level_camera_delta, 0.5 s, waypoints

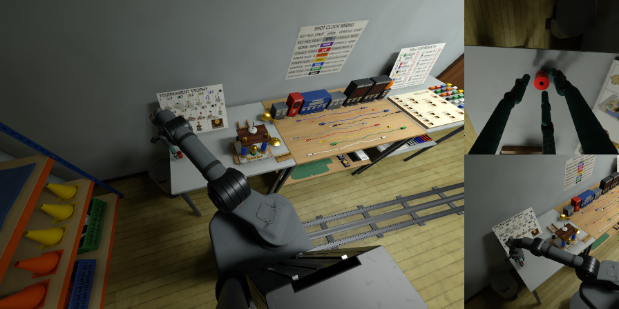R -341 812 555, 0 100 0, -87 0 50, 53. Base. Head -17 56. Camera 1614, 0 83 56, 100 0 0

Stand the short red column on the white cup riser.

R500509500500500500500 B500500500
